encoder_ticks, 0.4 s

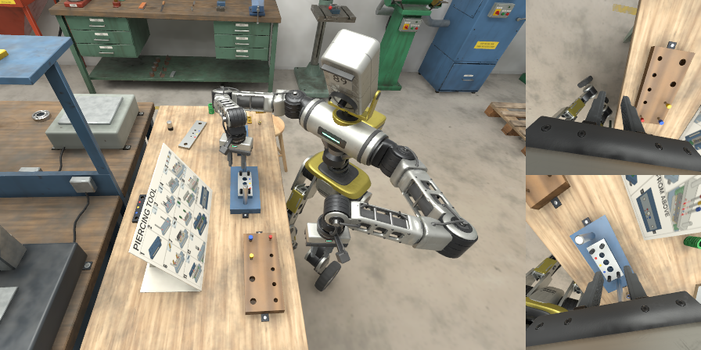R joints 79 57 -61 123 96 -109 31, 357 -224 177, 1 1 -100, 57 -82 0, 37. L joints 101 52 -89 108 99 -97 101, 420 217 176, 0 1 -100, 70 -71 -1, 29. Torso joints 417. Base. Camera 848 353 921, -51 -46 -73, -71 70 5
2948,2699,1352,3446,3137,807,2397,37,3195,2636,1031,3273,3174,945,3201,29,417,0,0,2048

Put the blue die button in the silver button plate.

2949,2695,1351,3445,3137,804,2399,37,3195,2638,1031,3275,3174,946,3201,29,417,-11,1,1909
